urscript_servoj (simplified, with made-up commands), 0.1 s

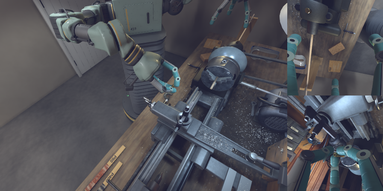R joints 106 19 -95 66 -75 60 44, 663 41 1159, 29 68 -68, -94 34 -6, 9, tips 0 -12 147, 11 6 145, -12 6 145. L joints 2 126 13 112 -86 108 -99, 325 409 1190, 0 0 -100, 0 -100 0, 142, tips 0 82 147, 71 -41 147, -71 -41 147. Torso joints 367. Camera 960 -76 1508, -63 4 -78, 15 99 -7
right: servoj([1.8450, 0.3246, -1.6574, 1.1567, -1.3019, 1.0526, 0.7702])
right: rq_move(239)
right: set_thumb([0.000, -0.012, 0.147])
right: set_index([0.011, 0.006, 0.145])
right: set_middle([-0.012, 0.006, 0.145])
left: servoj([0.0422, 2.1991, 0.2348, 1.9620, -1.4949, 1.8909, -1.7253])
left: rq_move(0)
left: set_thumb([0.000, 0.082, 0.147])
left: set_index([0.071, -0.041, 0.147])
left: set_middle([-0.071, -0.041, 0.147])
set_torso([0.367])

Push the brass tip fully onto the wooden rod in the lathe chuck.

right: servoj([1.8482, 0.2029, -1.6633, 1.1151, -1.2816, 1.0270, 1.0361])
right: rq_move(245)
right: set_index([0.008, 0.006, 0.144])
right: set_middle([-0.009, 0.005, 0.144])
